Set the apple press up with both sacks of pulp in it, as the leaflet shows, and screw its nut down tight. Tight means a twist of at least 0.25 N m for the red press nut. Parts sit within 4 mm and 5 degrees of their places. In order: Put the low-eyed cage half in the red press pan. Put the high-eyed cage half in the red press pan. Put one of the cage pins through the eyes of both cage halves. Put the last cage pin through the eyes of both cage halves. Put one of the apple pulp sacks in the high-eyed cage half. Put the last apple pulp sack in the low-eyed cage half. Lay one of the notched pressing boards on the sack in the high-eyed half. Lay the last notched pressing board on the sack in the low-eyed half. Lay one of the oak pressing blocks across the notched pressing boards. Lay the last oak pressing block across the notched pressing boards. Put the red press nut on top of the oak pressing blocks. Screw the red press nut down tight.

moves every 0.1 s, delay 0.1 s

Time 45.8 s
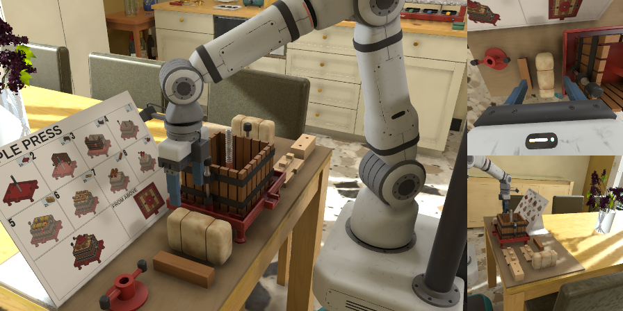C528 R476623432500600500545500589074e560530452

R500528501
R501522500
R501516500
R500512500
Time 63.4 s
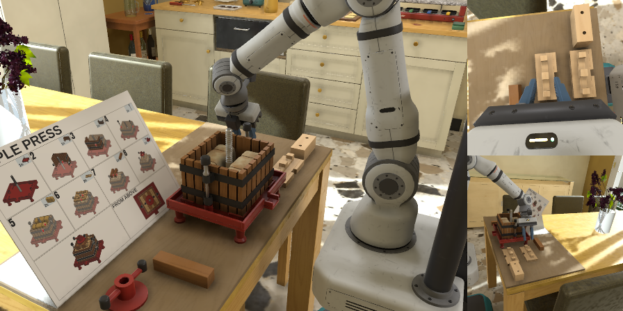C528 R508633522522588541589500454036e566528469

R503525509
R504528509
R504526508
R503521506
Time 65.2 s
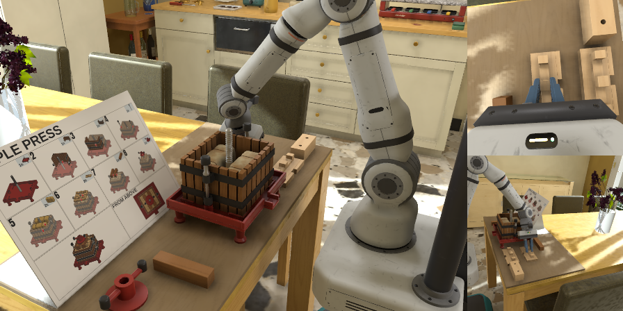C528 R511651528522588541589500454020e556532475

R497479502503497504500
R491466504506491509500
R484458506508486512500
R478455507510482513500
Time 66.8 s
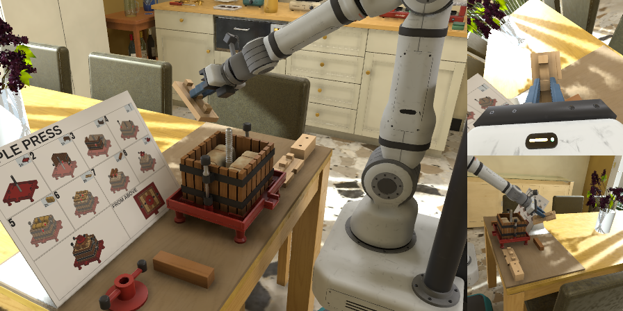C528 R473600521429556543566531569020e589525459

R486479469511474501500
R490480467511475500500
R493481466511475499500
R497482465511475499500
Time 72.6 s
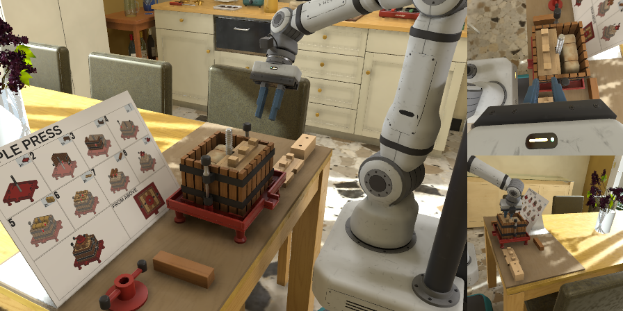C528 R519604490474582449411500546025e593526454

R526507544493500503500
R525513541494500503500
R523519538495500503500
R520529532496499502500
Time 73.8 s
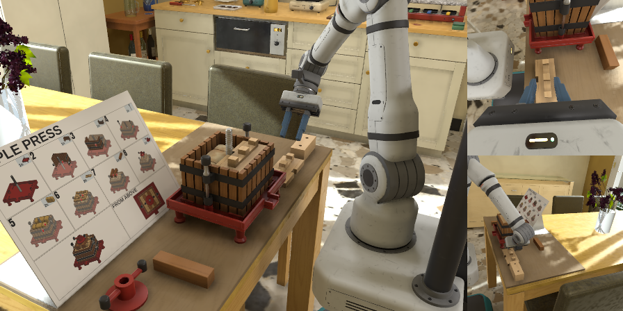C528 R538633521468571438411500546036e578531490

R500500500
R499501499
R497507495
R495515491
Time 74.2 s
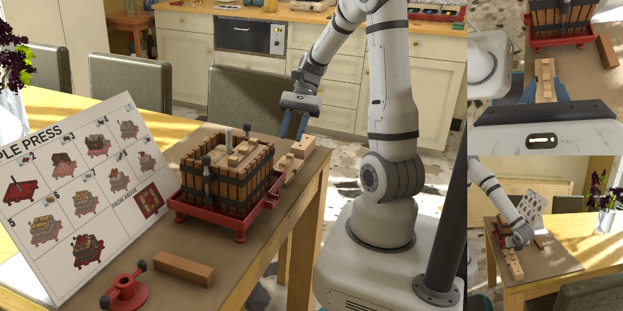C528 R538634521468572438411500546036e578531490

R493523488
R492527486
R493524488
R495519491
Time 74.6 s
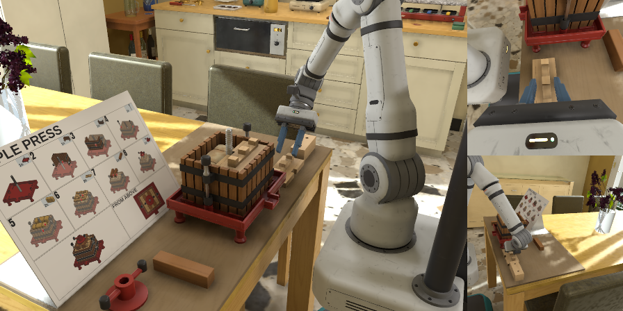C528 R535642516468572438411500546036e576532493

R497515494
R498511495
R498506497
R499502499
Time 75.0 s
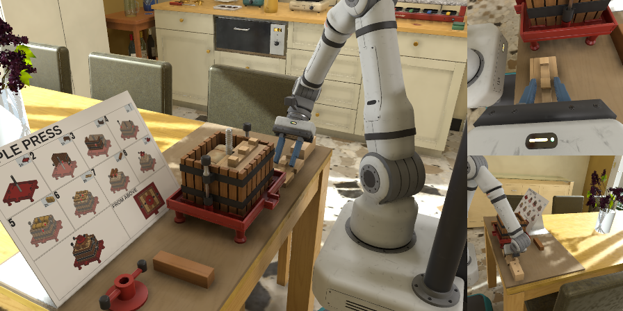C528 R534650513468572438411500546036e573534496

R500500500
hold
R500499500500500500473
hold
R500500500
hold
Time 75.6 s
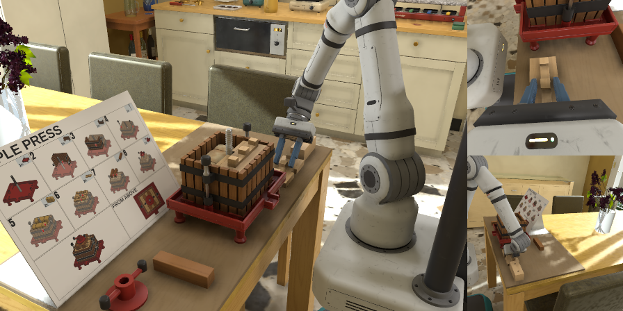C528 R533650513468572438411500546029e573534496

hold
hold
R500498500
R500490500
R500479500
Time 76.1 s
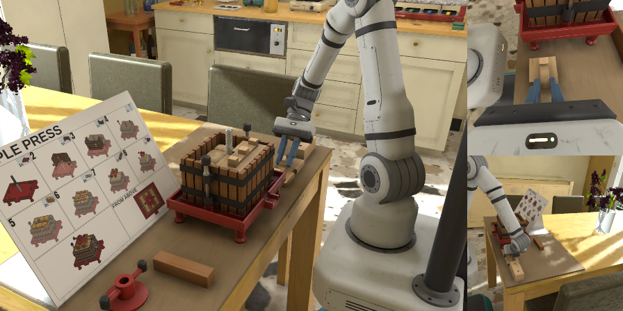C528 R533650513468572438411500546020e573534496

R500465500
R500454500
R499447499
R497445498
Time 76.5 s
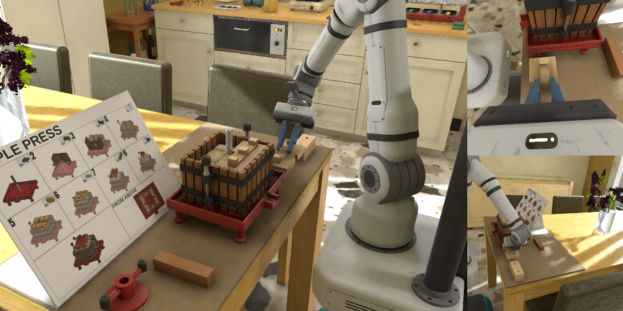C528 R533636513468572439411500546020e577530486

R492445496
R486447494
R478450491
R471455488
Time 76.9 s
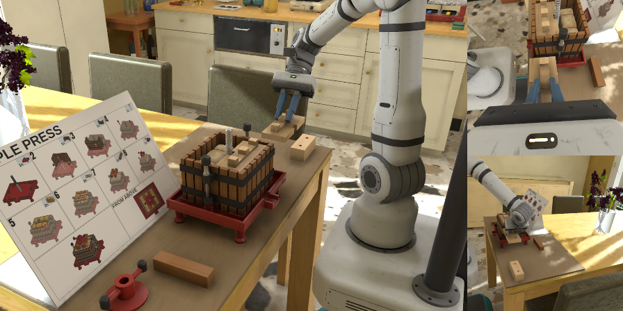C528 R530613511468572439411500546020e582526472

R464462484
R458469482
R455476478
R454483474
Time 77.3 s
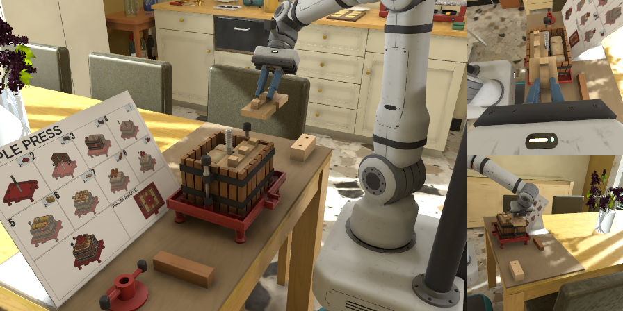C528 R515596505468572438411500546020e583526467

R455490468
R458497464
R464505460
R470513459
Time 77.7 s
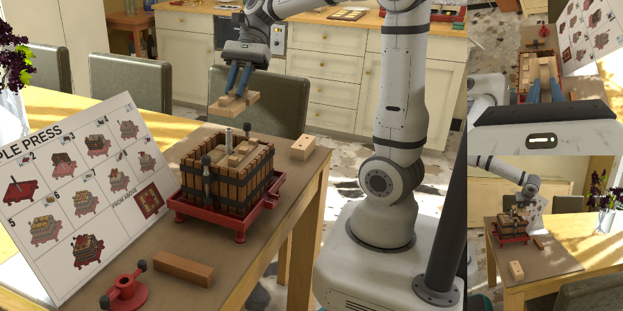C528 R496591492469572438411501546020e581526466

R477525466
R483534476
R490534487
R496528495
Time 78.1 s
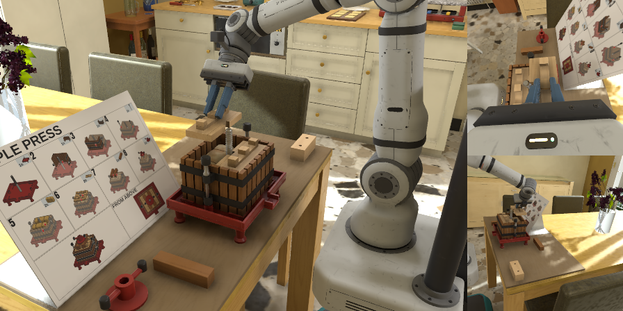C528 R486600477468572438411500546020e578526466

R500516499
hold
hold
hold
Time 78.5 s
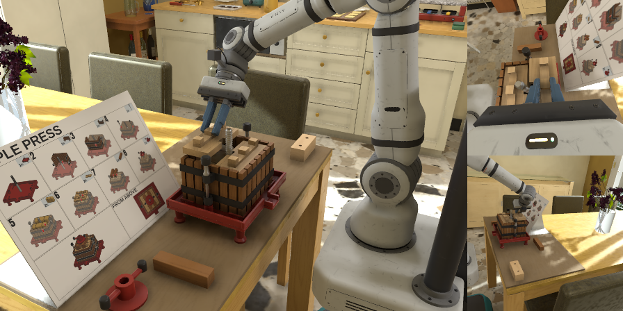C528 R485608475468572438411500546020e575527467

R503500499
R505500497
R507501496
R506502496
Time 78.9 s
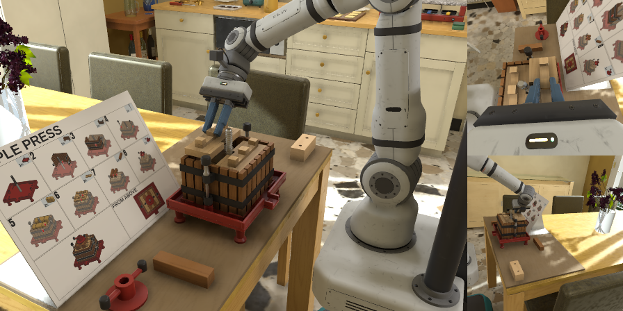C528 R486608475468572438411500546020e576526467

R504504497
R501506499
R499506501
R499504501
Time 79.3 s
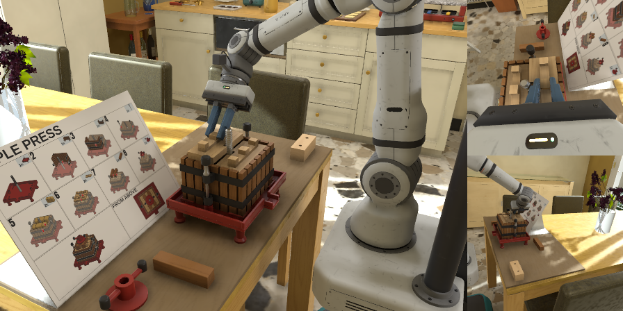C528 R487610474468571438411500546020e577526466

R499509501
R499514501
R499513500
R499509498
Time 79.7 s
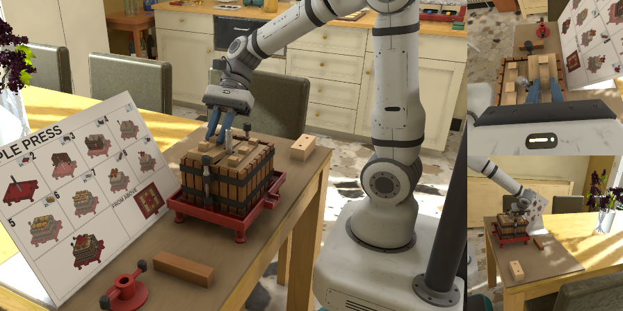C528 R487613474468571437411500546020e575527467

hold
hold
hold
R499497498
R498489499
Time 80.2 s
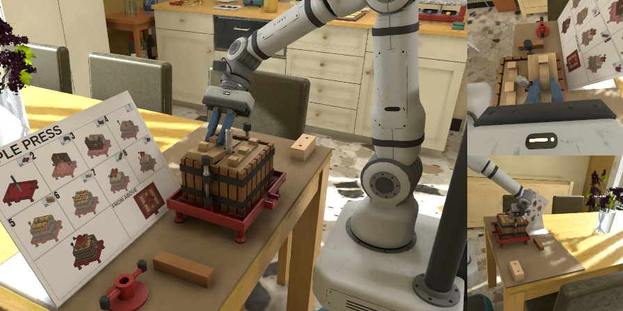C528 R487614474468571438411500546020e575527468

R495483502
R493484504500500500500
R493491504
hold
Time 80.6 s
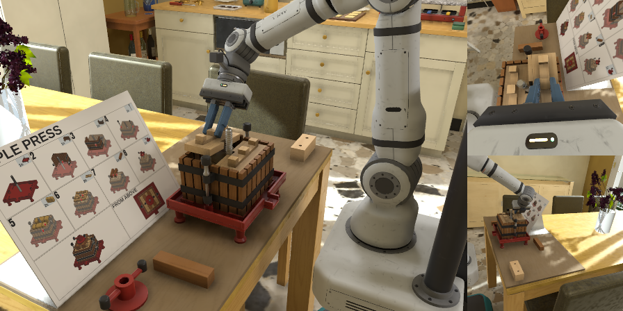C528 R486609475468572438411500546020e576527467

hold
hold
R500501500504499499500
R502502499507499498500
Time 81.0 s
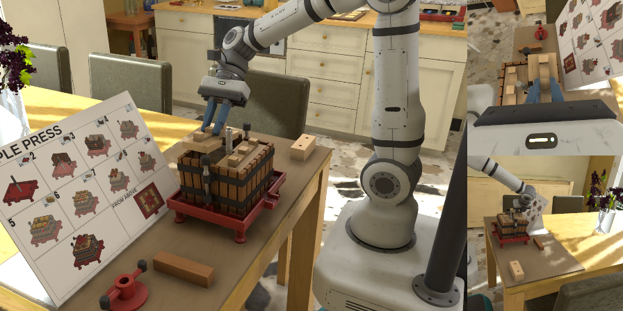C528 R485608475468572439412501547020e575527467

R503502497510499497500
R504503496510499495500
R504504496508500496500
R503505496505500498500
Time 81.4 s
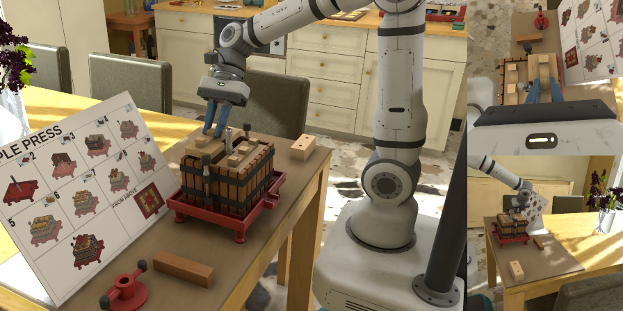C528 R486610474474582449411500545020e578526465

R503505497
R501505499
R501504501
R501503501
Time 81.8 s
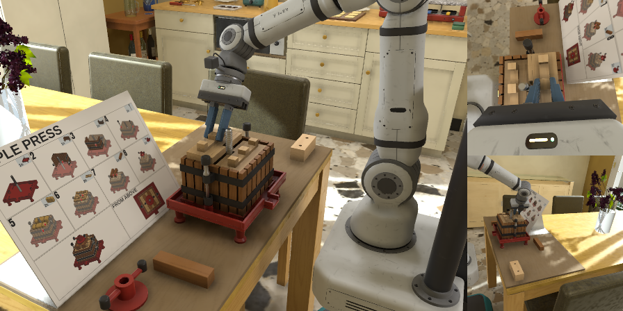C528 R487611474474583451411499545020e578526464

R501503501502500499500
R500503500504500498500
R499503500
R498503499
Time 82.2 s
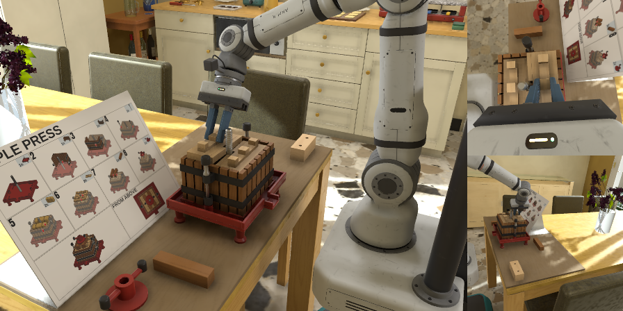C528 R487612474476585453411500546020e578526464

R498509499
R498514499
R498514499
R498511498
